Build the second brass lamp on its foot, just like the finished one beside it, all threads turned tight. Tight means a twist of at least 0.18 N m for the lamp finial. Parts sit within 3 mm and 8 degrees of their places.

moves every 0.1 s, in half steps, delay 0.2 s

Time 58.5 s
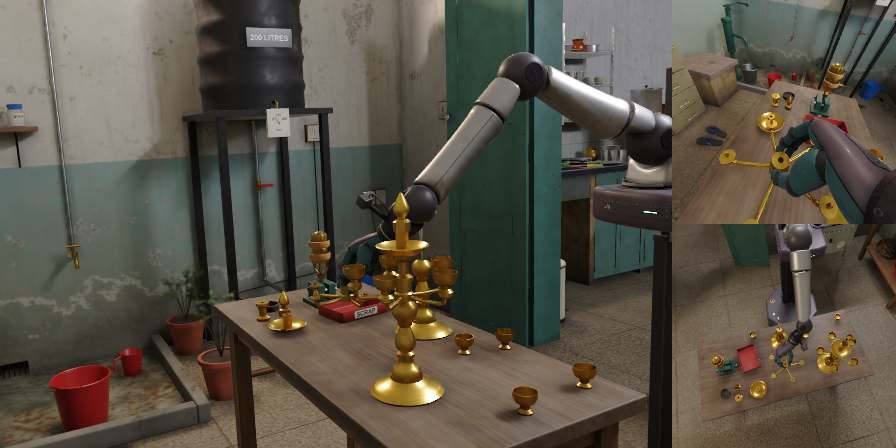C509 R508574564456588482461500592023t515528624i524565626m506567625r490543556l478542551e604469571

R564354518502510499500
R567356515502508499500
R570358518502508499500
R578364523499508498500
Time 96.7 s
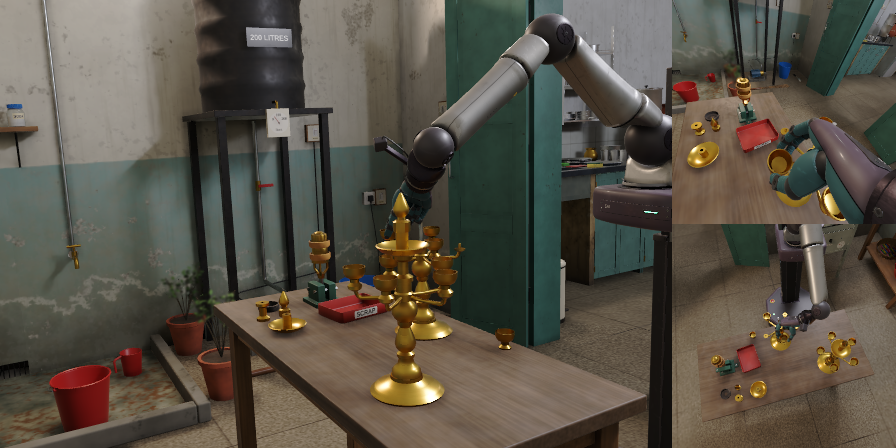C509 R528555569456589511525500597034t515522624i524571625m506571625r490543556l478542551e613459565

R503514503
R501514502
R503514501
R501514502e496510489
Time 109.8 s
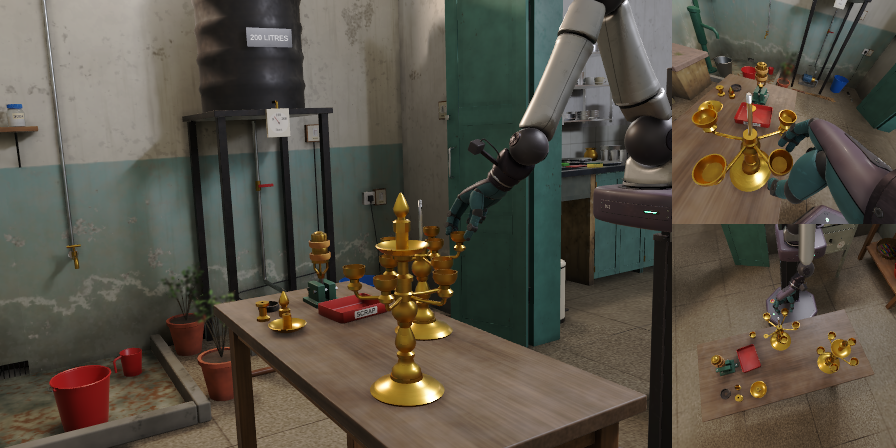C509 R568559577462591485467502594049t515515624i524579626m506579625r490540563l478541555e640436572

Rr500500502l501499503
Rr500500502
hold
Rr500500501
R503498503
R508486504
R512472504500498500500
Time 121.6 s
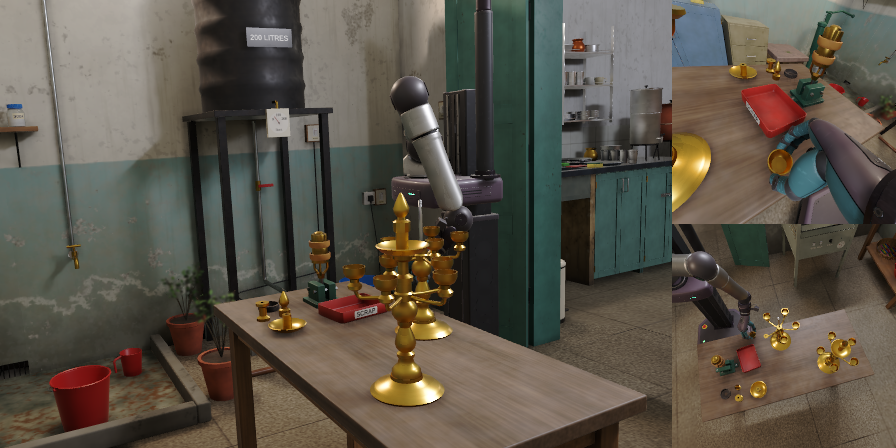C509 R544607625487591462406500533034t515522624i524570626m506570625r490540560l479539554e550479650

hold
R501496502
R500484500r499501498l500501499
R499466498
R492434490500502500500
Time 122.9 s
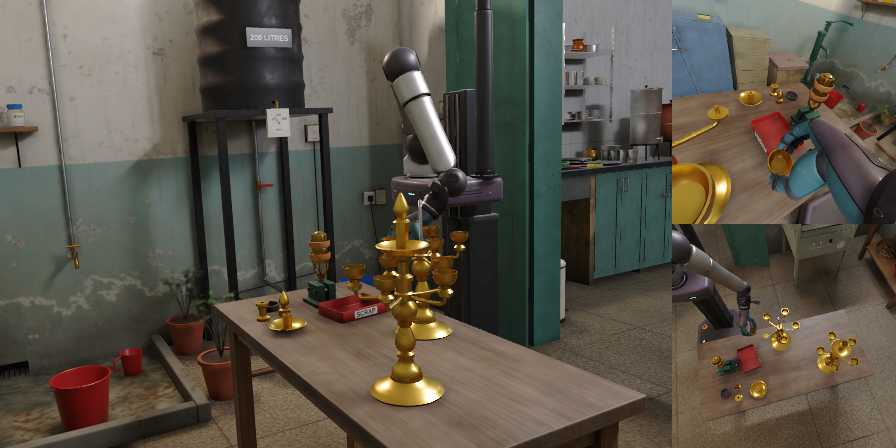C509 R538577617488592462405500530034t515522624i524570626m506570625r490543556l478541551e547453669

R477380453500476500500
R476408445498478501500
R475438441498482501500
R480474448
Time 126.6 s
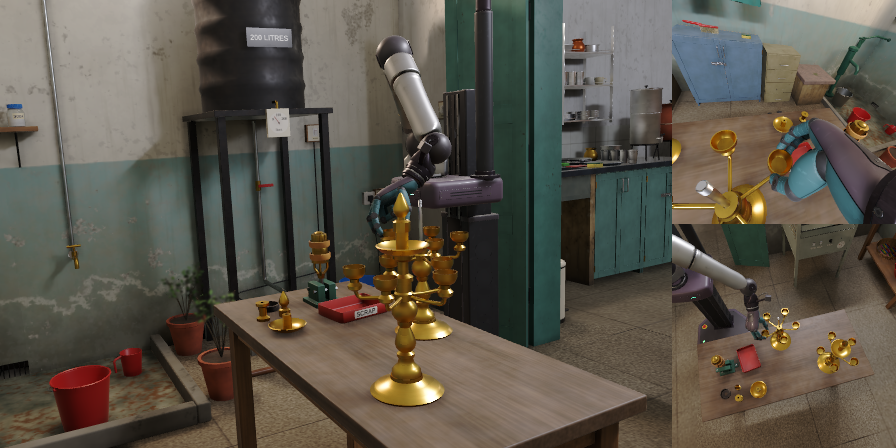C509 R530559595495591458401501513034t515522624i524570626m506570625r490543556l478541551e544450675

Rt501506499i500496499m500498499
Rt501500500i500499500m500499500
Rt500498500i500502500m500502500
Rt500496500i500504500m500504500
Rt500493500i500510499m500508500r500499502l500499501
Rt500495500i500508499r500497503l501497503
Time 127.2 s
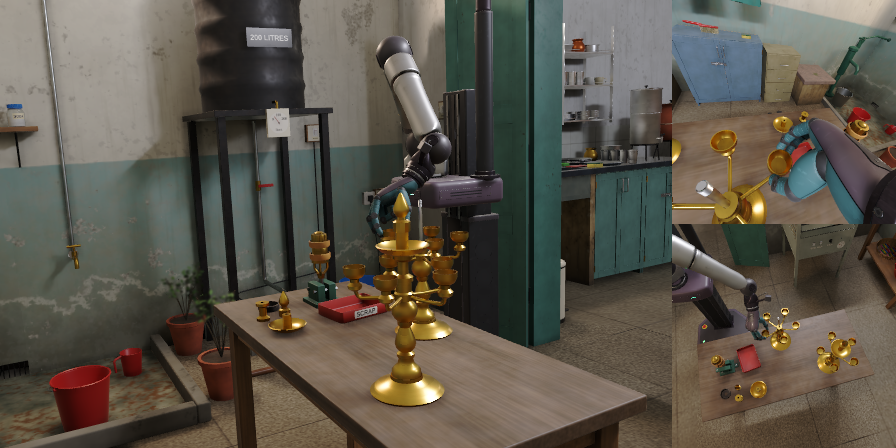C509 R530559595495591458401501513039t515519624i524572626m506573625r490543556l478541551e544450675

Rt500498500i500504500r500498506l501498505
Rr500499504l500499503
Ri500499500r500500503l500500502
Rr500500502l500500502
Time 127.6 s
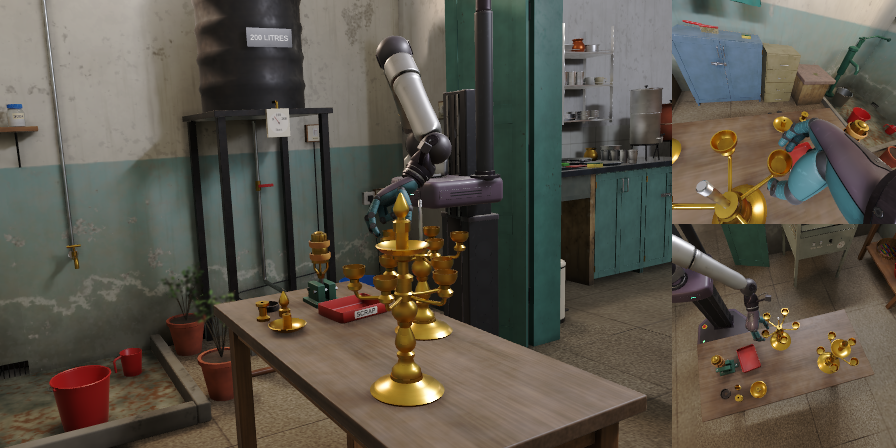C509 R530559595495591458401501513050t515515624i524580626m506579625r490540561l479539556e544450675

Rr500500502
Rr500500502l501500502
Rr500500502l501500502
Rr500500502
hold
R500492506500498500500
R496480512
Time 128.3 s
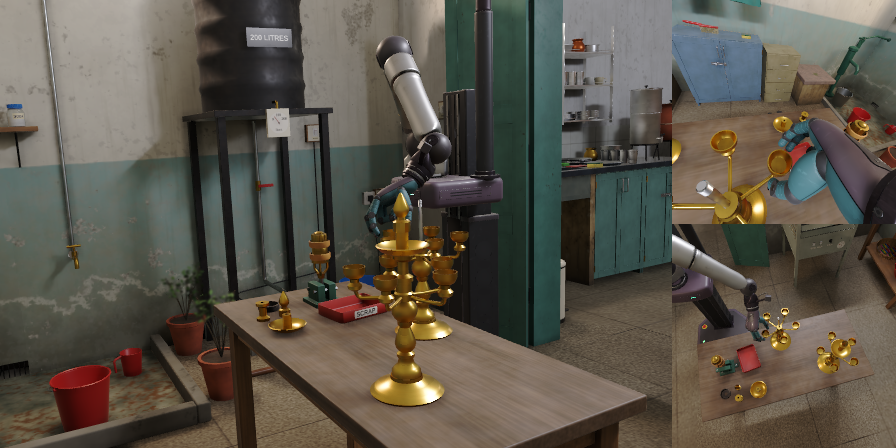C509 R530559595495591458401501513049t515515624i524579625m506579625r490540565l479539559e544450675

R478470521500490500500t500499500i500501500m500501500
R448466527500480500500
R411474525500470500500t500498500i500502500m500502500
R381490517503460501500
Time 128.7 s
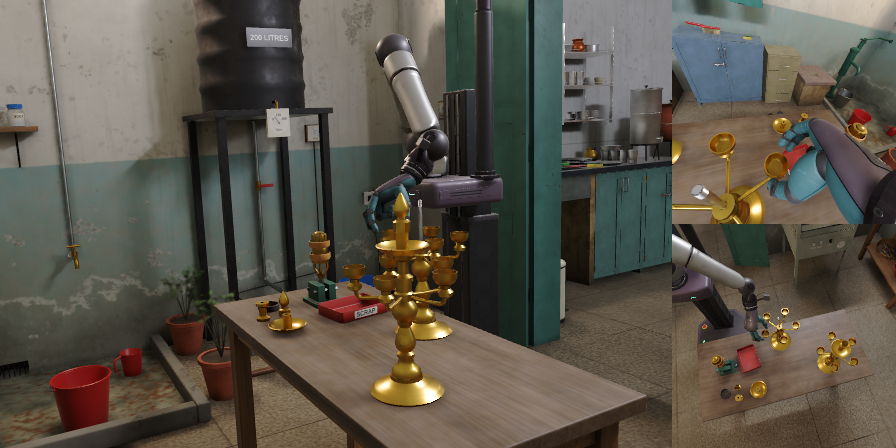C509 R526555597498591458400501507051t515514624i524580625m506580625r490540566l479539559e543447679

R362508506503454501500t500498500i500502500m500502500
R353522499505450502500
R354534501505450502500t500498500i500502500m500502500
R358546507505454502500m500501500
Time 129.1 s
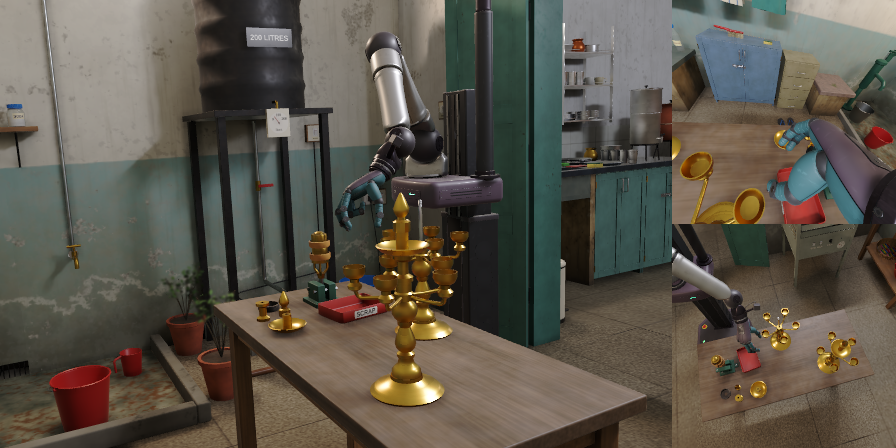C509 R509556598506591460401501486054t515512624i524582625m506582625r490540566l479539559e535446686

R363558521503458501500
R370568533500462500500
R374574545498466501500
R379576553496468499500
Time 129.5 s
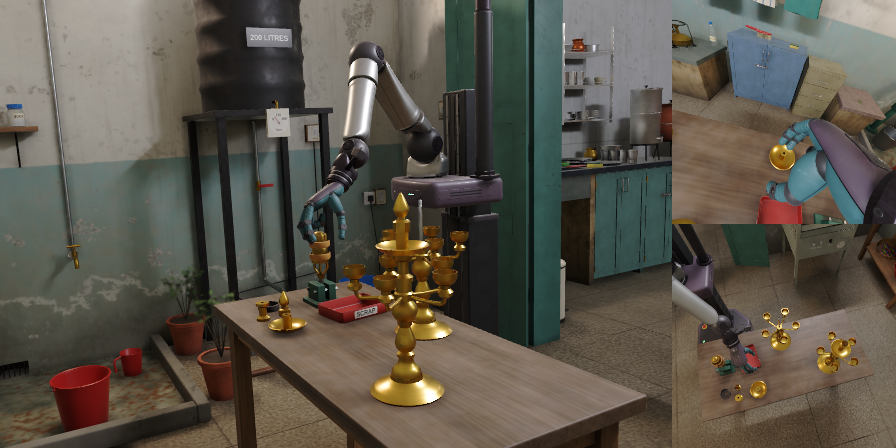C509 R488564600515592464407501463057t515511624i524583625m506583625r490540566l479539559e522452689

R382578556493470498500
R383578558493472498500
R383580560493472498500t500499500m500501500
R385582560492474496500
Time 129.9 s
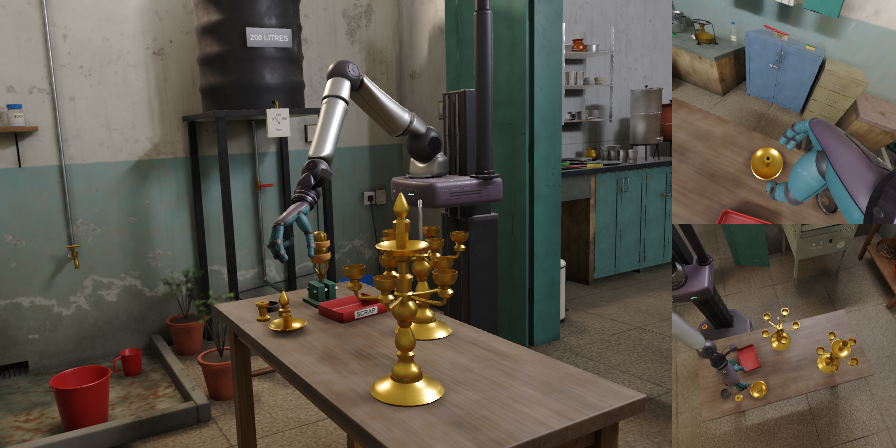C509 R469576608522591465414501448057t515511624i524583625m506583625r490540566l479539559e504465698

R391580558492474496500
R402576554494476496500
R420566545495480498500
R444552533497486499500
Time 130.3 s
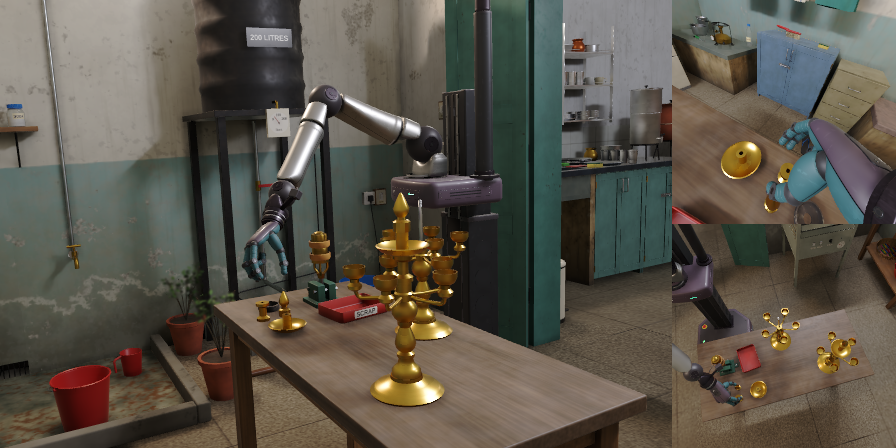C509 R452588616528590466423500437058t515510624i524583625m506583625r490540566l479539559e493481706

R465536521497492499500
hold
hold
hold
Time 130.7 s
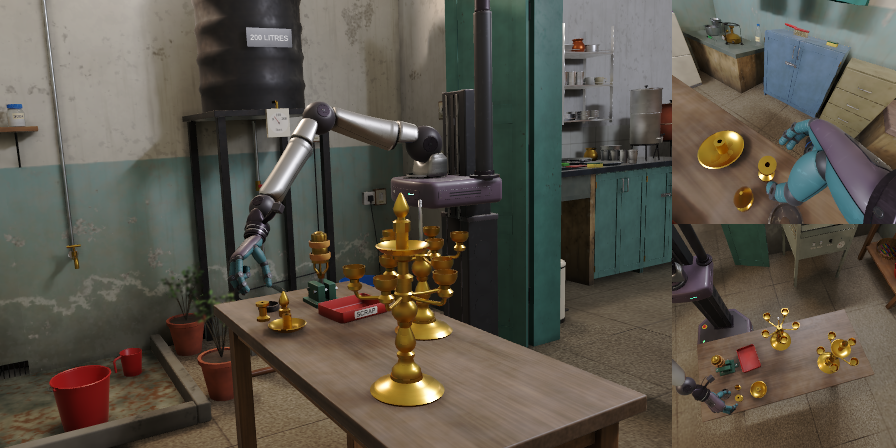C509 R445596620532589467427500432058t515510624i524583625m506583625r490540566l479539559e489490707

hold
hold
R506512498t500501500i500499500m500498500
R510524492t500504500i500496500m500496500
R515540488t500506500i500498500m500498500
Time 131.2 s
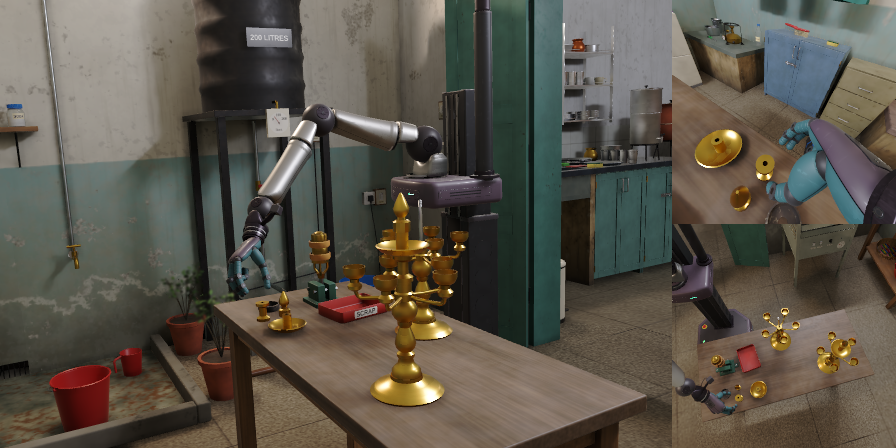C509 R445596620531589466427500432058t515510624i524583625m506583625r490540566l479539559e489491707

R518546485i500496500m500496500
R518548485i500498500m500498500
R518542485t500507500i499495500m500495500r500501498l500501498
R515538488t500501500i500499500m500499500r500500501l500500501
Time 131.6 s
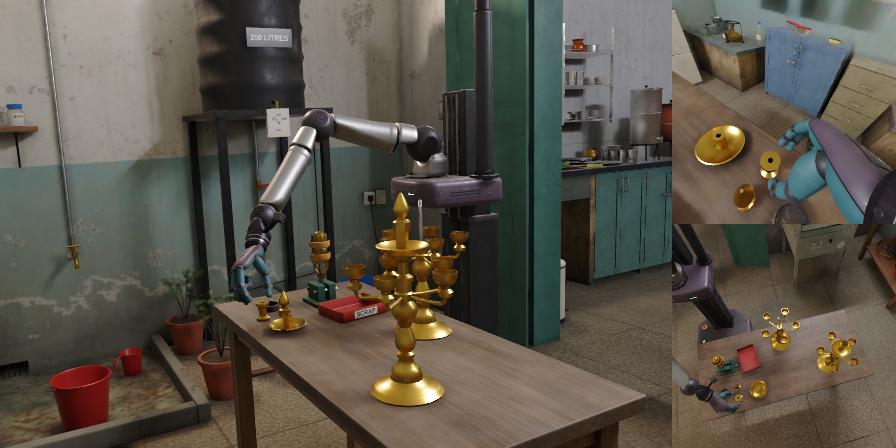C509 R447603618532589466427500432048t515516624i524578625m506579625r490540566l479539559e488497706

R513530489t500506499i500496499m500496499r500500499l500501500
Rt500501500i500498500m500498500r500500501l500500501
Rt500507500i500496500m500496500r500500499l500500499
R503502501t500501500i500500501m500499500r500500501l500500501
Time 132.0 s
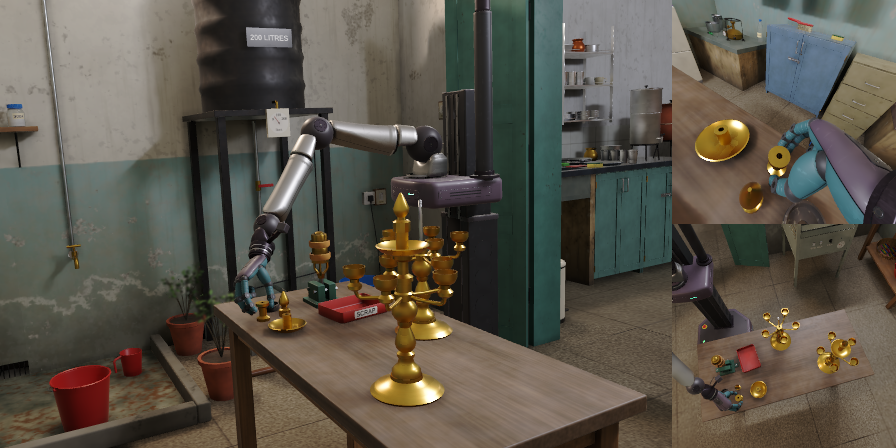C509 R449608616532589467427500432039t515521624i524575625m506575625r490540565l479539559e487501705

Rt500503500i500495500m500495500
Rt500510500i500488500m500489500
Ri500487500m500489501
Rt500510500i500489500m500489500
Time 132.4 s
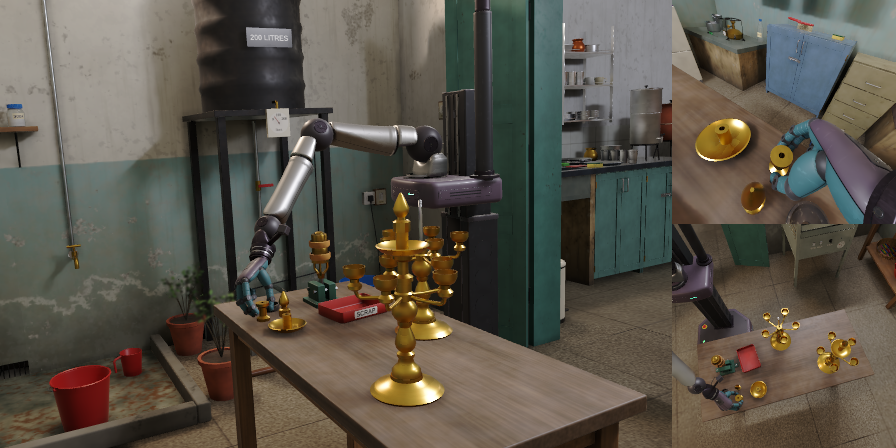C509 R449609616532589466427500432027t515526624i524568626m506569625r490540566l478539560e487502705

Rt500497500i500500499m500495500
Rt500500499i499497499m500499499
Rt501507497i499495498m500499498r500500499l501500498
Rt501511497i499494499m500498498r500500497
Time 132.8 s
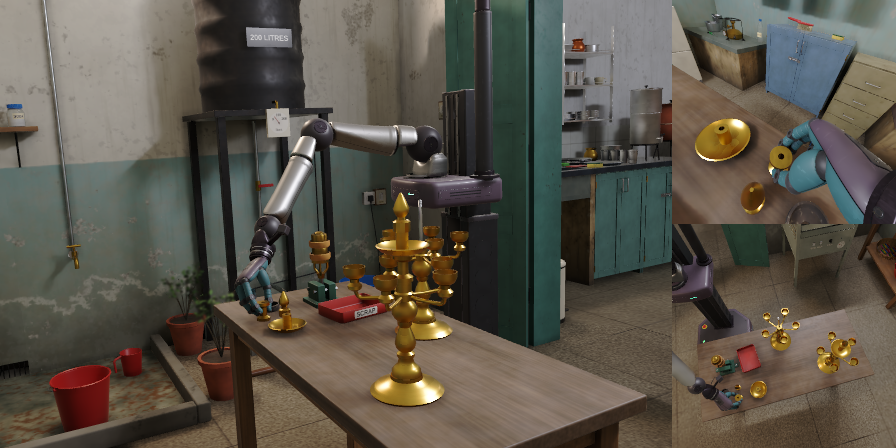C509 R449609616532589467427500432017t515529624i524562625m506560625r490540566l478539560e487502705

Rt501508498i500496499l501500497
Rt501508498m500497499r500500497
Rt501508498i499495499r500500497l500500498
Rt501509498m499496499r500500497l500500498
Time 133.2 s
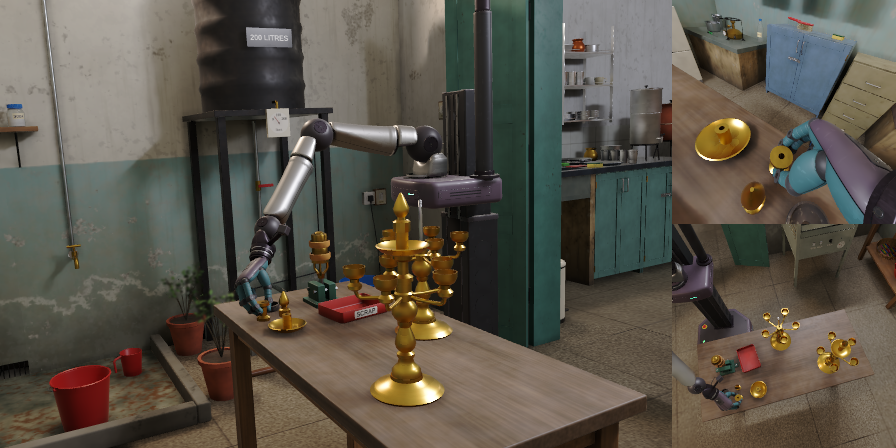C509 R449609616532589467427500432014t515532623i524561625m507560624r490540562l479539557e487502706

Rr500500497l500500498
hold
Rr500501497l500501498
R503496501
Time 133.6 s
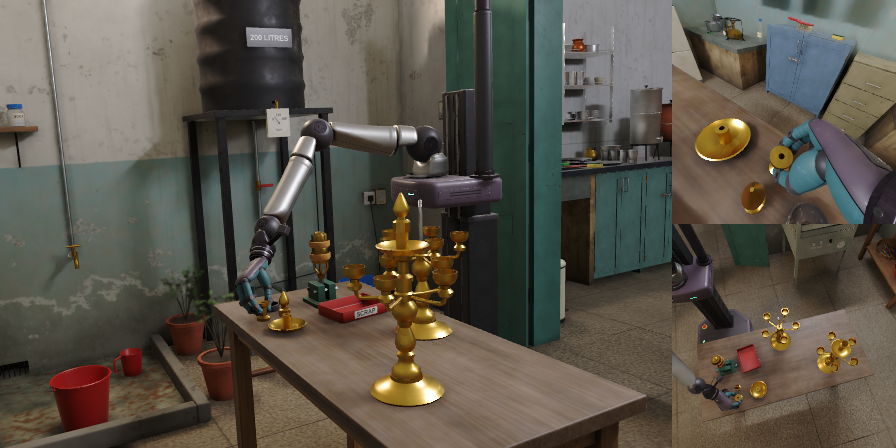C509 R449609616532589466427500432014t515532624i524561626m506559625r491540559l479540554e487502706

R503482501
R508464499501502502500r499501499l500501498
R521434493501506502500
R539410484500510500500
R560394472500516500500t502510497i499494498r500501499
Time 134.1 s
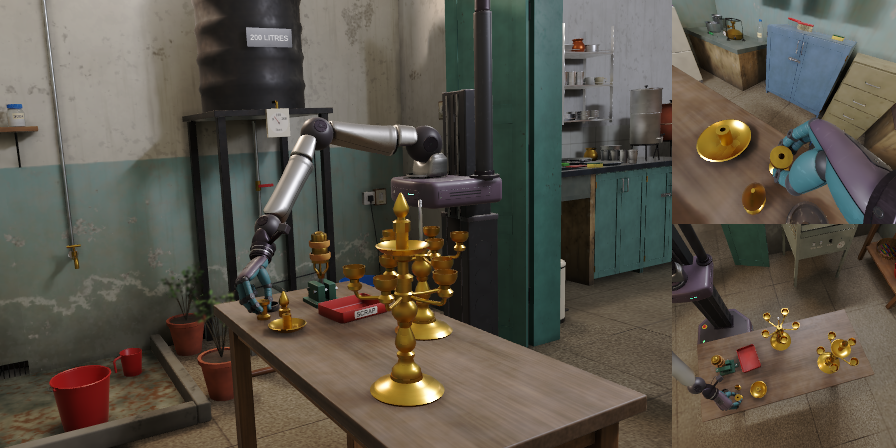C509 R450605615531589467426500432014t515532624i524561626m506559625r490541557l478541552e488498706

R580392463500520500500t502512497i499493498m500496498
R595398456500524500500m500495498r500501499
R602406453500526500500t502513496e542412481
R608410451500526500500e544420476
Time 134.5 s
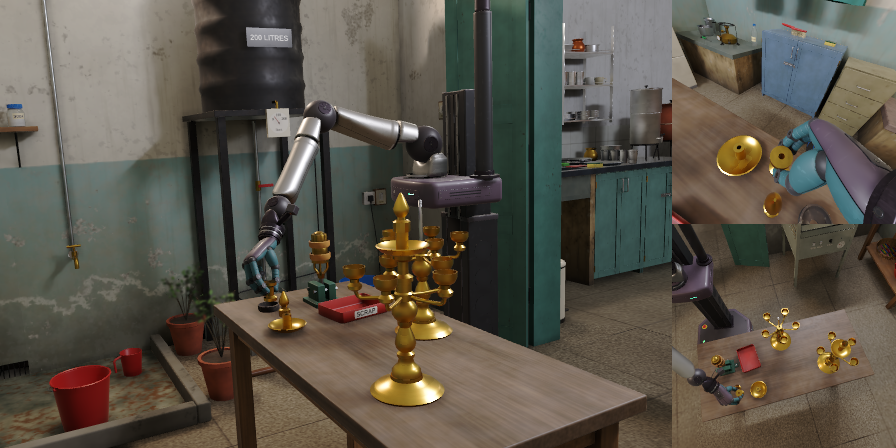C509 R458591611528589464421500438013t515532624i524561625m506559624r490542556l478541551e492482705

R610412451500526500500
R609410453500526500500
R607406456500526500500
R601400460500526500500
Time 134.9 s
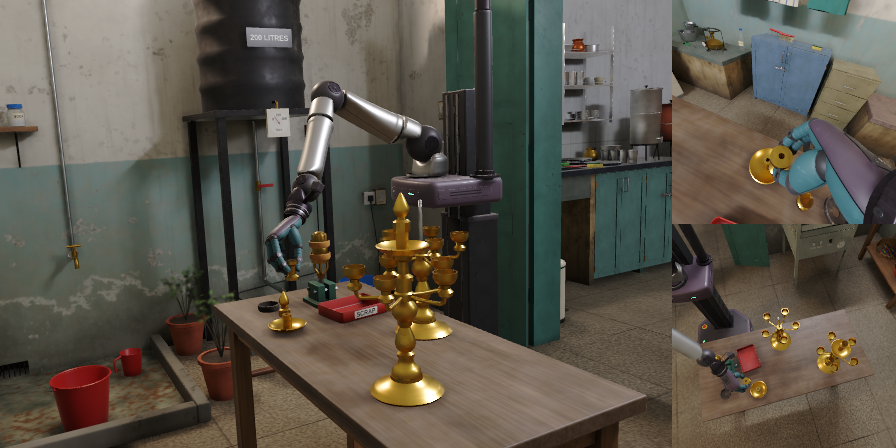C509 R474577603522589460413500450013t515532624i524561626m506559625r490543556l478541551e499470701

R596394464500524500500
R593390469499520498500e584420479
R594390473499518498500e579430489
R600394476499518498500
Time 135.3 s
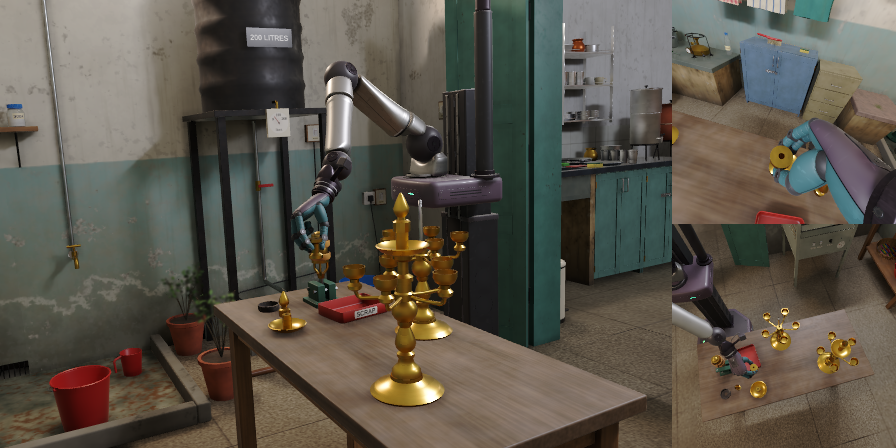C509 R491560595516589457407499464013t515532624i524561626m506559625r490543556l478541551e512457696

R608404475500520500500
R618414473500522500500
R626426473500522500500
R632434471500522500500
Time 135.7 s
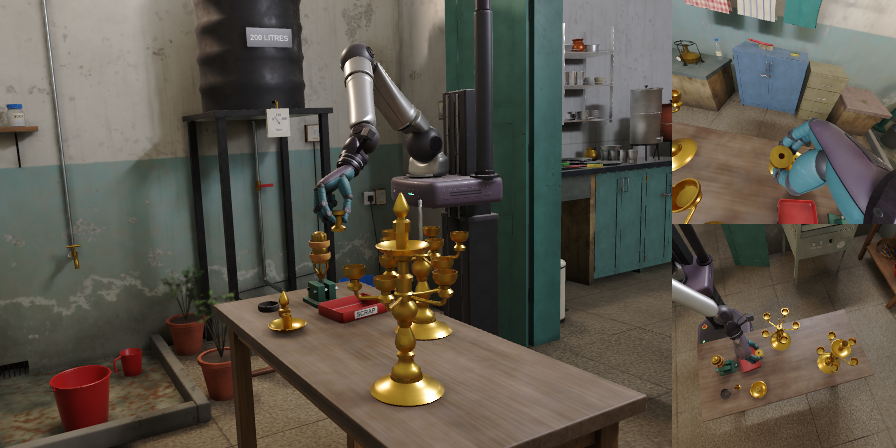C509 R504546591512589456404500473013t515532624i524561626m506559625r490543556l478541551e524448694

R634442470500522500500
R634448470500524500500
R632456472500524500500
R620464475500520500500
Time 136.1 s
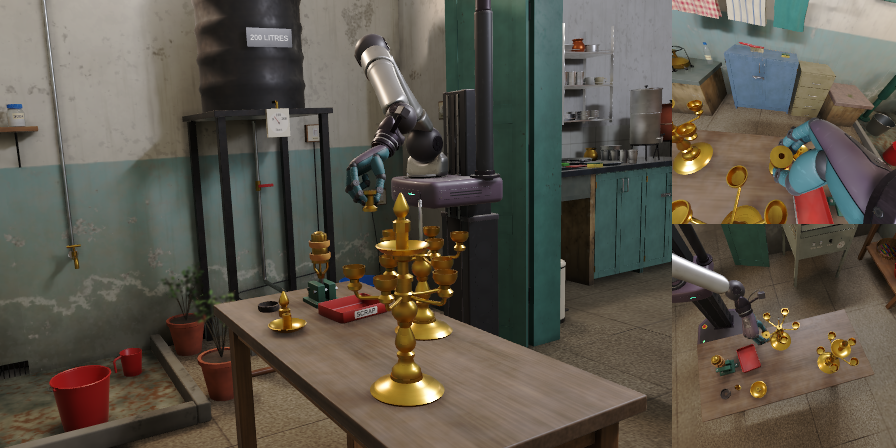C509 R526536585506589454401500486013t515532624i524561626m506559625r490543556l478541551e533445689

R603472479500518500500
R578484485502514499500
R556492491
hold
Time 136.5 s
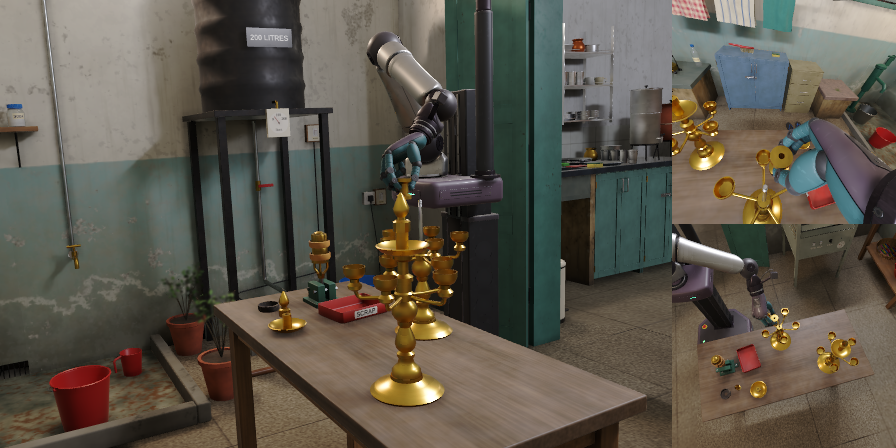C509 R541531582502589454400499495013t515532624i524561626m506559625r490543556l478541551e540446682

R516498498500502500500
hold
hold
hold
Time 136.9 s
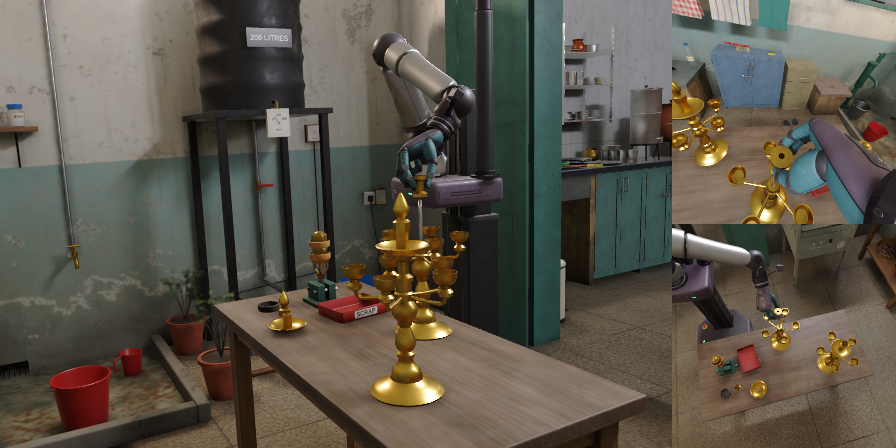C509 R546531580500589455400500499013t515532624i524561626m506559625r490543556l478541551e542447679

hold
R501502504497500499500
R499508504
R499512504
R499512504499500498500
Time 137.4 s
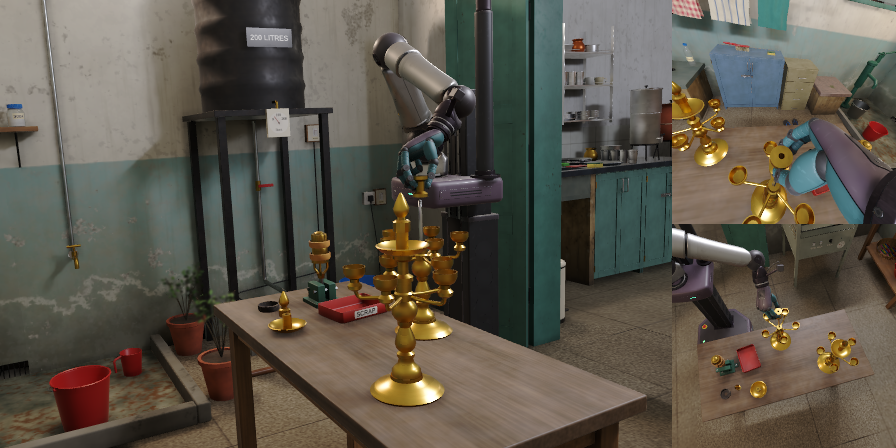C509 R546532580501589454400500499013t515532624i524561626m506559625r490543556l478541551e542447679

R501512502
R501512502
hold
R501504504t501512497i499492498r500501500
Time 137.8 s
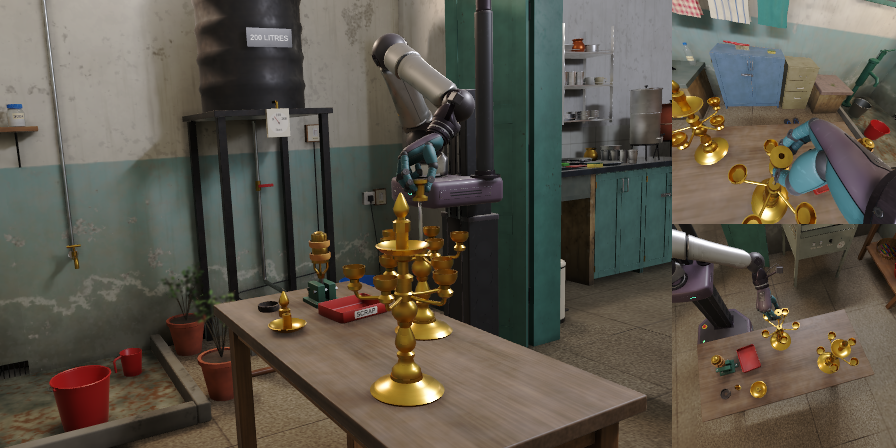C509 R546534580501589454400501499013t515532624i524561626m506559625r490543556l478541551e541448679

hold
hold
hold
R501510502
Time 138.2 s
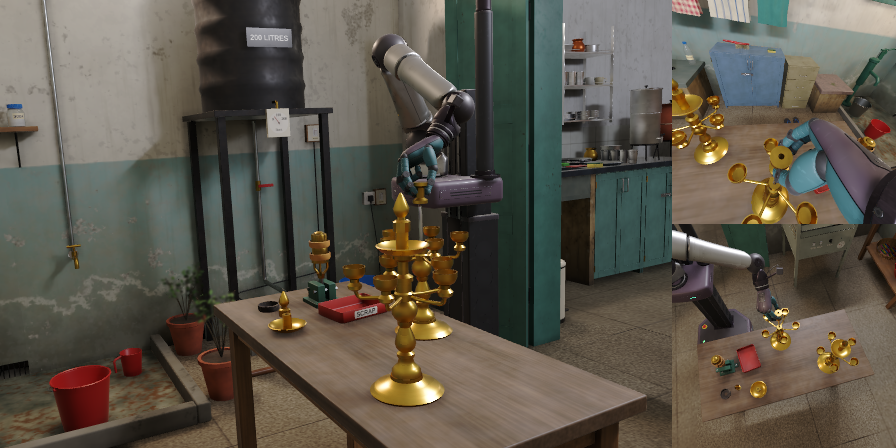C509 R546535580502589454400501499013t514532624i524560626m506559625r490543556l478541551e541448678

R501528502
R501560504
R501586504
R501602504
R501602504
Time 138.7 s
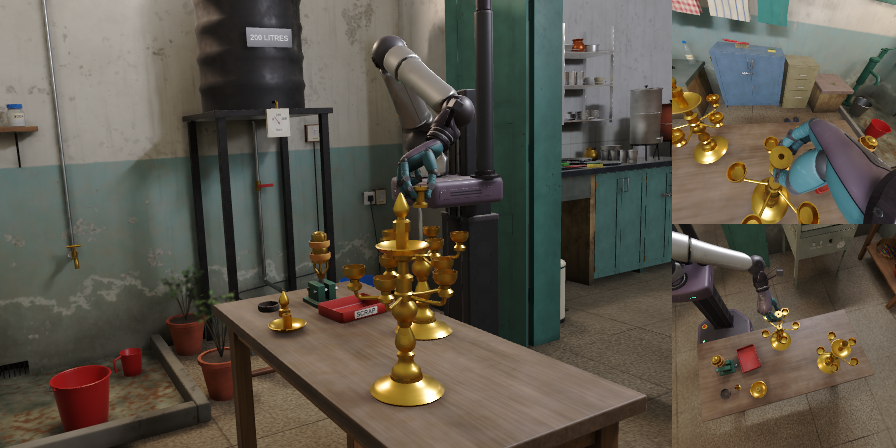C509 R546542580501589454400501499013t514532624i524560626m506559625r490543556l478541551e541451675

R501584504
R501562504t502509497i499495498m500497498
R501536504t501503499i500498499m500499499
R501518504t500499500i500501500m500501500
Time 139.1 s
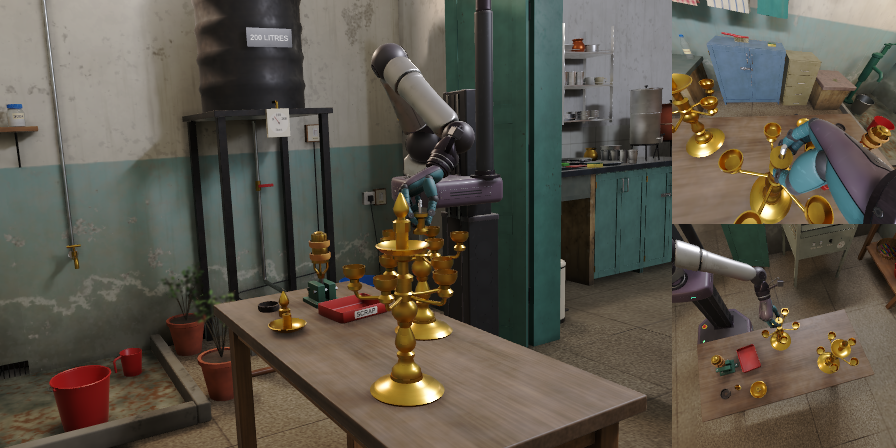C509 R546555580501589454400501499013t514532624i524560626m506559625r490543556l478541551e540457669

Rt500497500i500503500m500503500
Rt500495500i500505500m500505500
Rt500486500i500516500m500515501r500498503l500500503
Rt500489500i500513500r500499503l500499503
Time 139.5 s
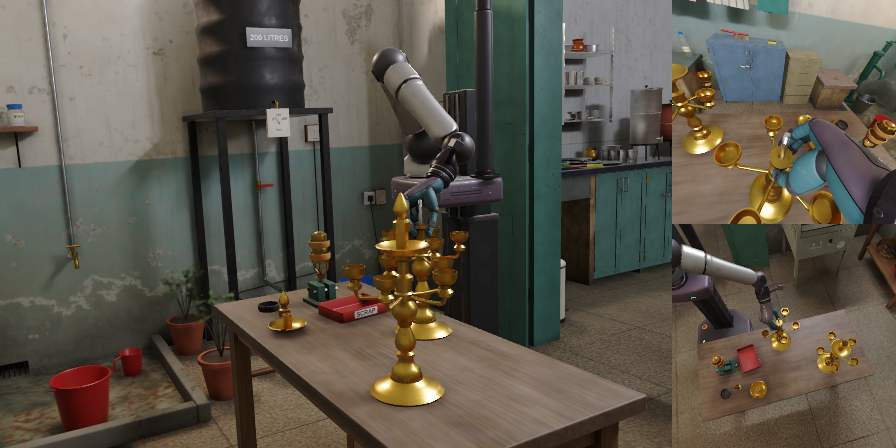C509 R546558581501589454400501499018t514529624i524563625m506562624r490543556l478541551e540458668

Rr500498506l501498506
Ri500501500r500499504
Rl500500503
Rr500500502l500500502
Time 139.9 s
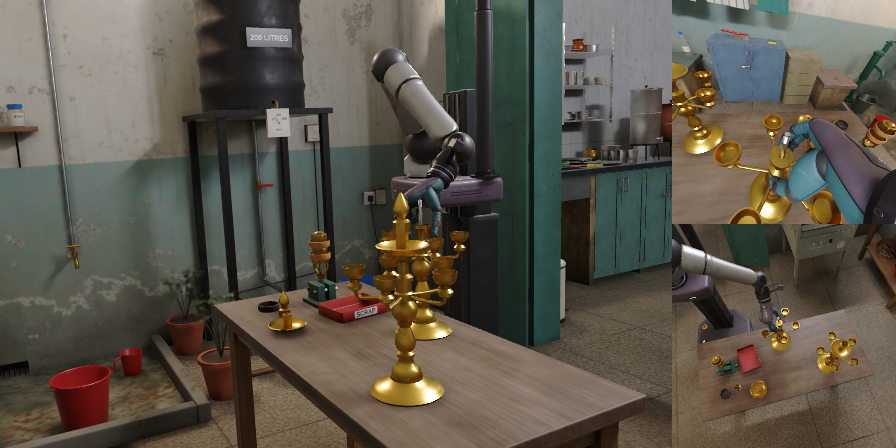C509 R546558581501589454400501499043t514518624i524576625m506576625r490541562l479539557e540458668

Rr500500502
Rr500500502
Rr500500502l500500501
hold
Rr500499501
hold
R501496504
R501488515
R497476527
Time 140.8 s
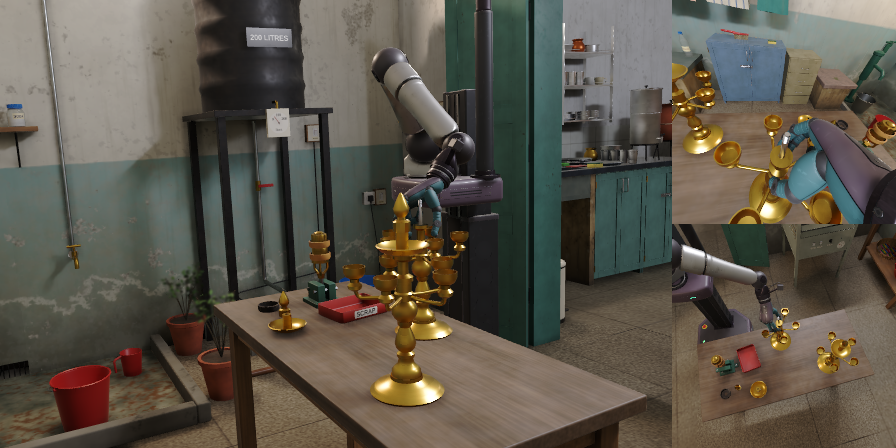C509 R546558581501589454400501499044t514517624i524576626m506576625r490540566l478539559e540458668

R482454540500502500500
R463438540501506502500
R433436526503510501500
R407450507503512501500i500501500m500501500
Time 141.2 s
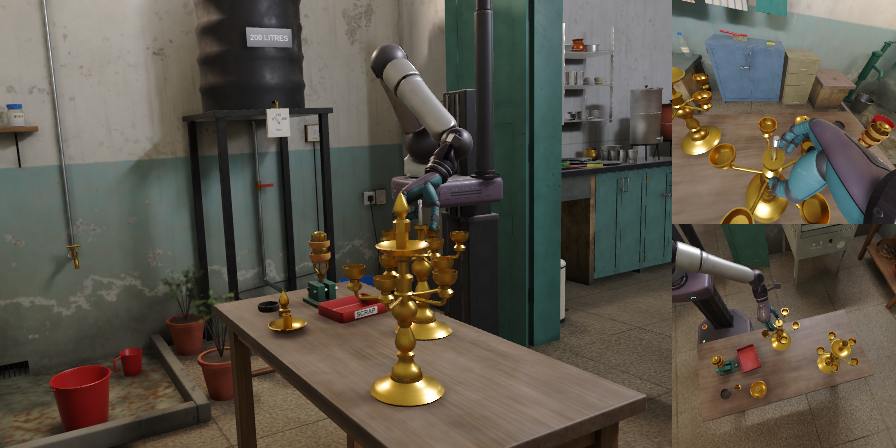C509 R543552586501589454400501500044t514517624i524576626m506576625r490540566l478539559e539453673

R385480494502514499500
R372512492502514499500
R370544503500514500500
R374566517501514502500t501499501
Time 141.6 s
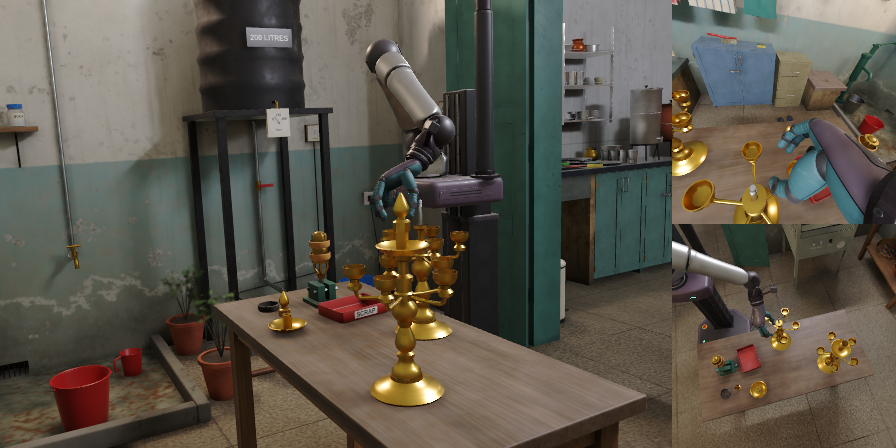C509 R525549585498589455400501507044t514517624i524577626m506577625r490540566l478539559e535452677

R381582529501512502500
R390590537499512503500
R393594540498512501500
R396598543498514501500
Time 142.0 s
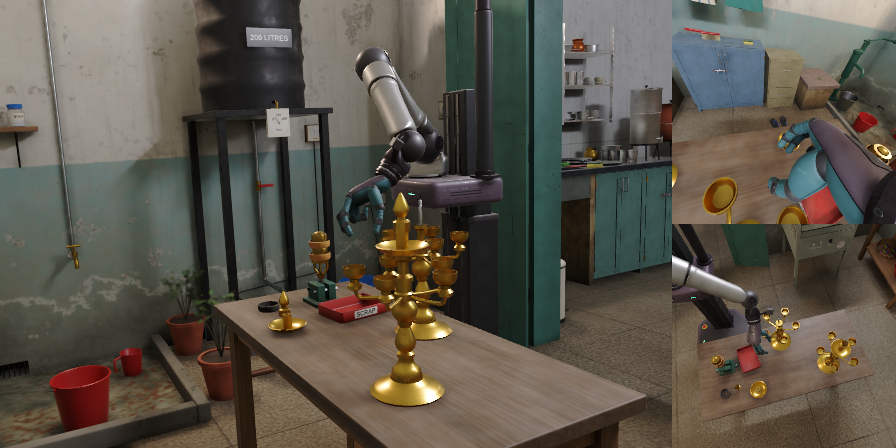C509 R507561589494589456401500514045t515516625i524577626m506577625r490540566l478539559e528458676

R394598542498516501500
R394598542498520501500m500501500
R392594538498522501500
R393592533498524501500
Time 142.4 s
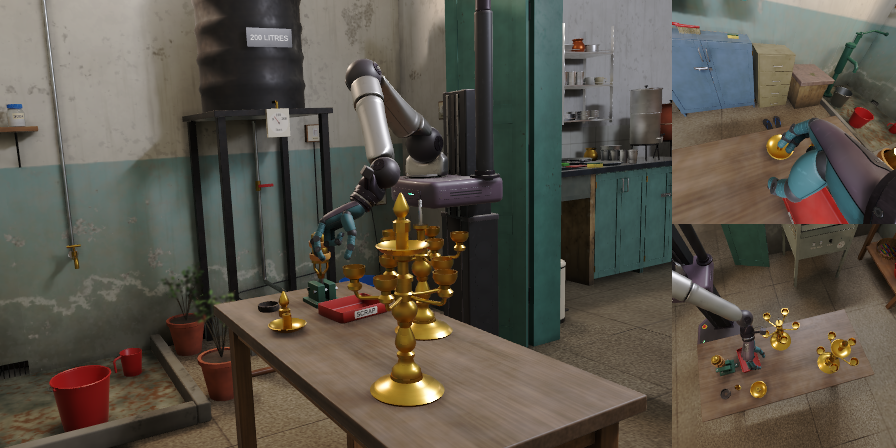C509 R490577595490589456403500522046t515516625i524577626m506577625r490540566l478539559e520466674

R397586528499524503500
R407578520499522503500
R428564513499518503500
R451548505500512500500
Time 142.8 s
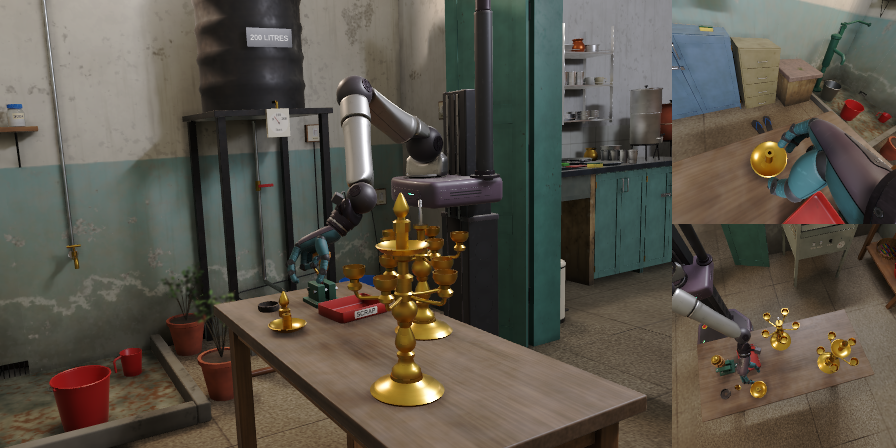C509 R475590598484589457406500534046t515516625i524577626m506578625r490540566l478539559e514478672

R473530503500508500500
hold
hold
hold
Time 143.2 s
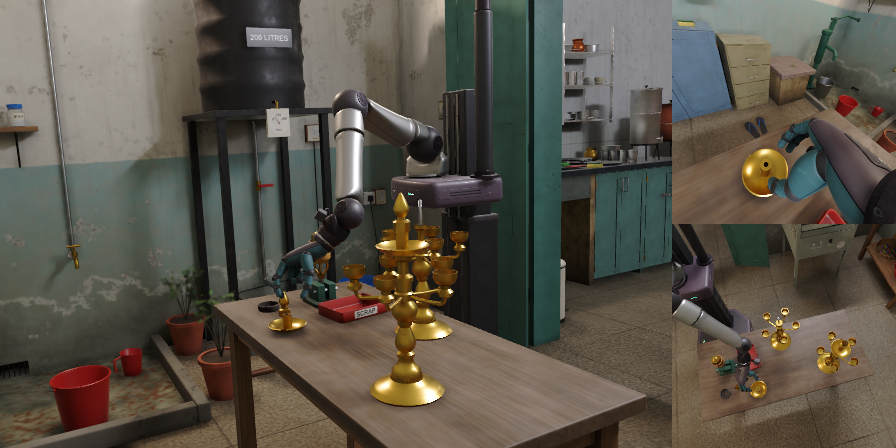C509 R470595599482589458408500538046t515516625i524577626m506578625r490540566l478539559e512484670

R501498502
hold
R500500500t500502500i500499500m500499500
R499508496m500498500
R497520491t500504500i500497500m500496500
R493532487t500505499m500498499
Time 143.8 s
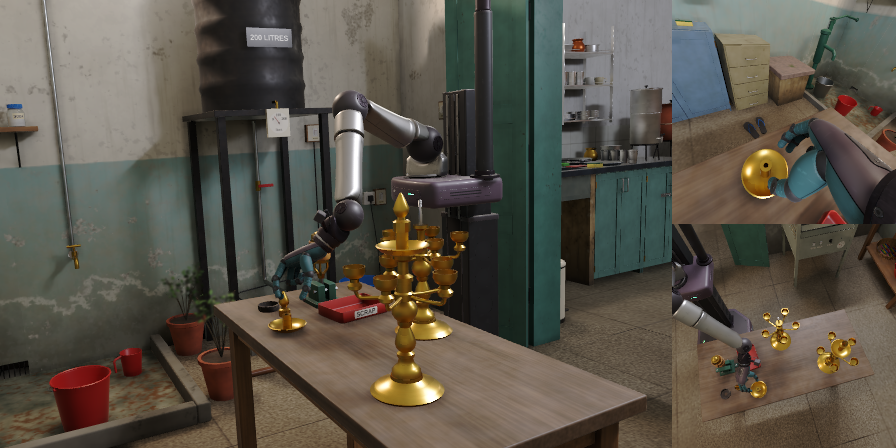C509 R469596598482589458408500538044t515517625i524576626m506577625r490540566l478539559e512485670

R492540484i500495500m500495500
R491540482t500504499i499497499m500498499
R493538481t500503500i500496500m500496500
R495534485t500502500i500498500m500499500
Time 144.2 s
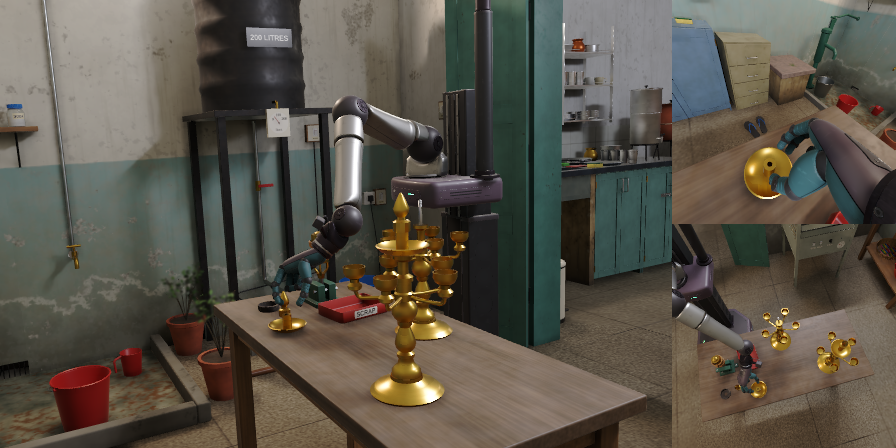C509 R468601596482589458408500538035t515522624i524572626m506572625r490540566l478539559e512491668

R496528489t500506499i500496499m500497499r500501498l501500498
R495518493t500501500i500499500m500499500r500501500l501500500
Rt500505499i499497499m500497499r500500499l500500499
Rt500499501i500501501m500501501r500500501l500500501
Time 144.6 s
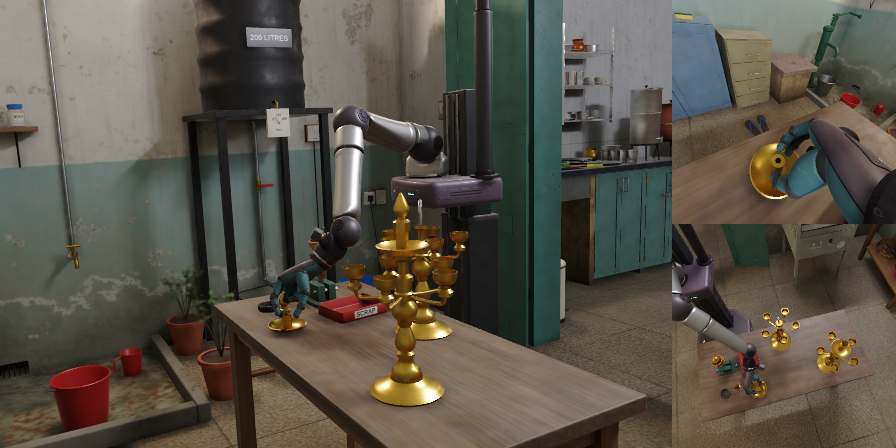C509 R467606593482589458408500538027t516527623i524568625m506569624r490541565l479539558e512497666

Rt500505500i500498500m500498500r500500499l500500499
Rt499502501i500492501m500491501r500500501l500500501
Rt499503500i500495500
Rt500498500i500495500m500496500
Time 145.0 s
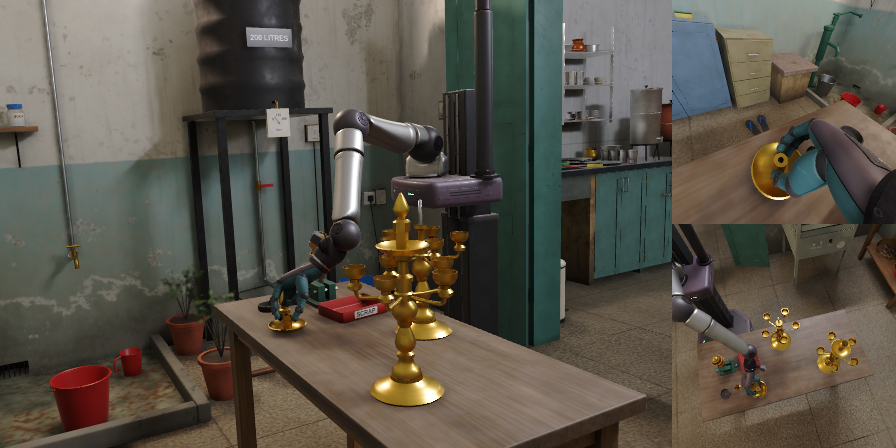C509 R467607593482589458408500538023t516529624i524567625m506568625r490540565l479539559e512497666

Rt500502499i500498499m500500499
Rt501509498i499496499m500498499r500500498l501500498
Rt501513497i499494498m500495498r500500497
Rt500509498i499495498m500496498l501500497
Ri499494498m500496498r500500497
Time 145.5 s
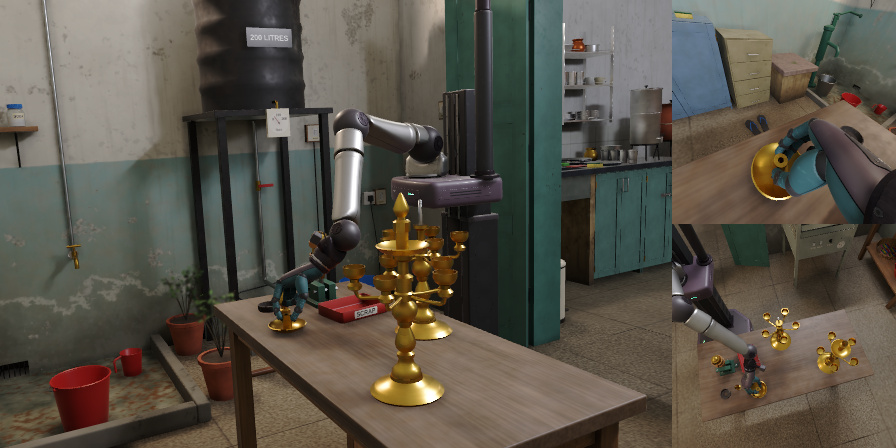C509 R467607593482589458408500538016t515531624i524562625m506562625r490540564l479539558e512497666

Rr500500497l500500498
Rr500500497l500500498
Rr500500497l500500498
hold
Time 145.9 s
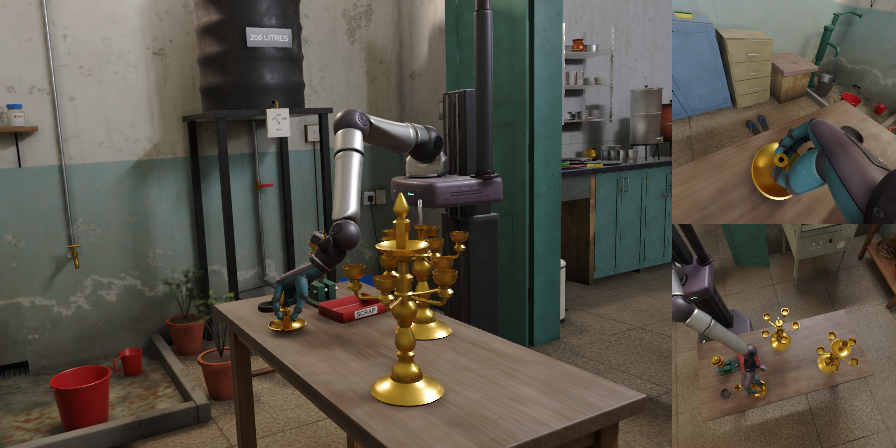C509 R467607593482589458408500538016t515531624i523561625m506562625r491540559l479540554e512497666

Rr500501497l500501498
hold
R503496503
R503482503r499501499l500501498
R509464501
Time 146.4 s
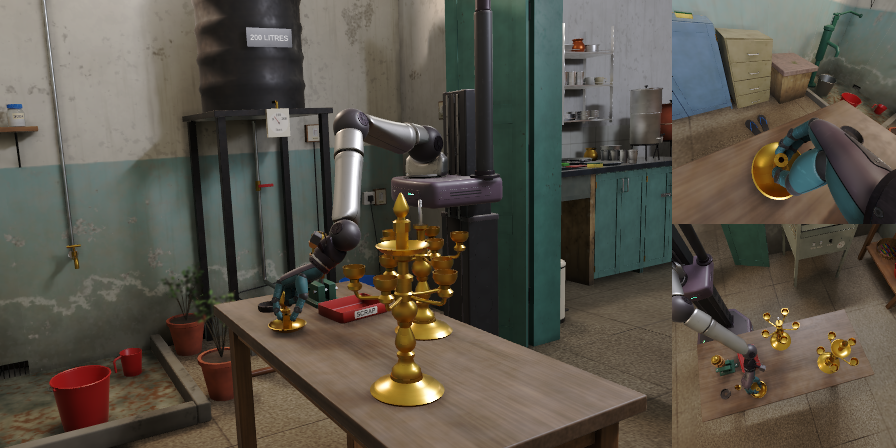C509 R467607593482589458408500538016t515531624i523561625m506562625r491541557l479541552e512497666

R521432499498498501500
R539406497498494501500t502510497m500495498r500502499
R562386495498492501500t502512497i499493498
R578382494500488500500t502513496m500494498
